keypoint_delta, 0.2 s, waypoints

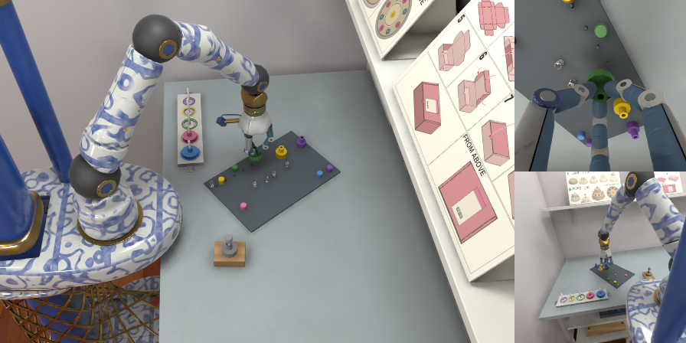R -5 1128 1053, 1 100 0, 40 0 92, 10, tips 0 -13 146, 12 7 146, -11 5 146. Base. Camera 1220, 0 76 65, 100 0 0

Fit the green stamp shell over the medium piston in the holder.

R459489537502500509494500491t500509495i487493492m513494492 B500500500
